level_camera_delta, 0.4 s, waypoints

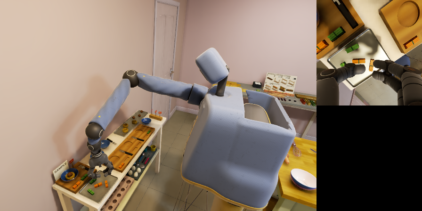R -316 918 777, 6 100 3, 88 -7 47, 16, tips 0 -20 159, 15 18 160, -15 18 161. Base. Camera 994, 2 46 89, 100 -5 0

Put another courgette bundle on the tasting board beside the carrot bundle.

R445520425500443501499t500500500i500500500m500500500 B500500500
